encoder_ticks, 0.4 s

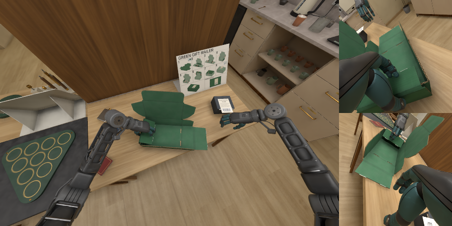R joints 20 56 -18 90 97 -79 -69, 493 -352 885, 1 8 -100, 22 97 8, 60, tips 15 9 124, 21 84 125, 4 85 125, -12 85 121. L joints 16 26 -20 105 60 -90 -53, 458 149 850, 0 5 -100, -10 99 5, 56, tips 15 -17 124, 24 -82 125, 6 -93 125, -10 -41 66. Torso joints 357. Base. Head 0 60. Camera 227 0 1505, 50 0 -87, 0 -100 0
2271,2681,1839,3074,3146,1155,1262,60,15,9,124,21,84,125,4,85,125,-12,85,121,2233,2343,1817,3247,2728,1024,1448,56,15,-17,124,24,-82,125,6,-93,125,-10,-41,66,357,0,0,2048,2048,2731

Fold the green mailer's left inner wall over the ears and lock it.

2270,2681,1840,3075,3147,1155,1262,60,15,9,124,21,84,125,4,84,125,-12,84,121,2308,2335,1739,3202,2697,969,1411,16,18,-52,115,22,-52,120,6,-69,122,-10,-41,60,357,0,0,2048,2047,2731
